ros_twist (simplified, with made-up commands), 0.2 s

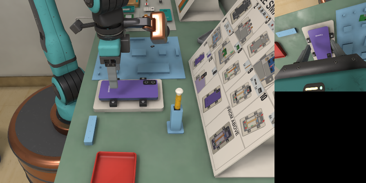R 405 -214 939, 0 0 -100, -36 93 0, 68. Camera 679 -702 1364, -30 69 -66, 93 37 -3

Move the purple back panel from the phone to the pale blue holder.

twist: {linear: {x: -0.076, y: -0.031, z: -0.072}, angular: {x: 0.00, y: 0.00, z: 0.00}}
gripper: {position: 0.068}
